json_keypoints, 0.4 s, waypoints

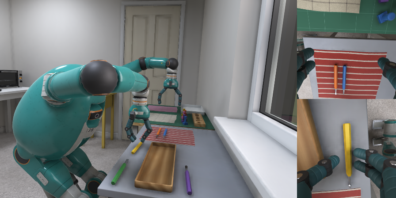R 402 -126 51, 0 -1 -100, -100 7 0, 22, tips 0 -20 145, 12 19 146, -12 19 146. L 497 277 152, -1 0 -100, 100 0 -1, 105, tips 0 61 145, 12 -60 146, -12 -61 146. Base. Camera 581 -887 335, -18 97 -14, 98 19 5
{"right": {"points": [402.4, -125.3, 170.7, 423.1, -128.0, 50.6, 380.8, -124.8, 50.7], "thumb": [0.0, -20.2, 145.0], "index": [11.5, 19.3, 146.3], "middle": [-11.5, 19.5, 146.2]}, "left": {"points": [497.6, 276.8, 271.6, 559.2, 276.9, 151.2, 434.5, 276.8, 152.0], "thumb": [0.0, 61.3, 145.5], "index": [11.5, -60.3, 146.4], "middle": [-11.5, -60.6, 146.4]}, "base": [0.0, 0.0, 0.000]}

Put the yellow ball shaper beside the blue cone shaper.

{"right": {"points": [400.1, -125.4, 133.7, 421.8, -128.1, 13.7, 377.6, -124.8, 13.8], "thumb": [0.0, -20.8, 145.1], "index": [11.5, 19.7, 146.3], "middle": [-11.5, 19.9, 146.2]}, "left": {"points": [497.7, 276.7, 271.5, 559.3, 276.8, 151.0, 434.4, 276.8, 151.9], "thumb": [0.0, 61.6, 145.4], "index": [11.5, -60.0, 146.9], "middle": [-11.5, -61.0, 146.9]}, "base": [0.1, 0.0, 0.000]}
